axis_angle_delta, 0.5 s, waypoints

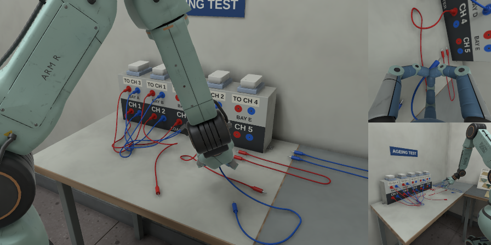R 470 -91 86, 65 30 -70, 69 -62 38, 1, tips 0 -8 132, 6 4 130, -7 7 133. Base. Camera -153 -468 546, 71 56 -43, 61 -79 -3

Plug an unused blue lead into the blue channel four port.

position: 10.5 8.1 -2.5; rotation: 0.06 0.17 -0.98 14.3; gripper: 0.0; thumb: 0.0 1.2 -0.9; index: -1.2 -0.7 -1.0; middle: 1.5 -1.2 -1.4
base: 0.0 0.0 0.0
